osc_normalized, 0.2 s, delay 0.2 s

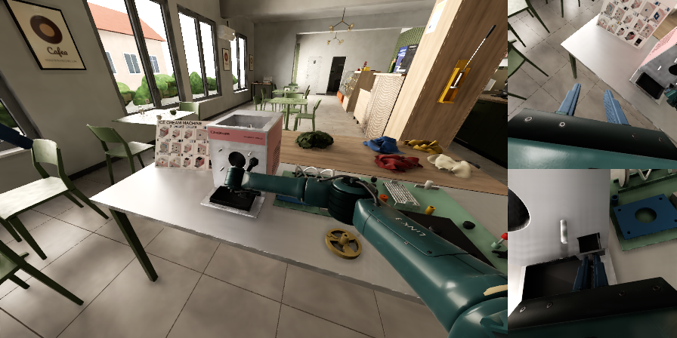R 671 -129 106, 61 -36 -70, -51 -86 0, 7. L 510 380 412, 64 0 -77, 0 -100 0, 43. Base. Camera 118 -18 531, 85 -18 -50, -20 -98 0

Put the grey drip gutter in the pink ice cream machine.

[0.017, -0.014, 0.001, 0.000, 0.000, 0.000, 1.00, 0.000, 0.000, 0.000, 0.000, 0.000, 0.000, 0.22, 0.000, 0.000, 0.000]
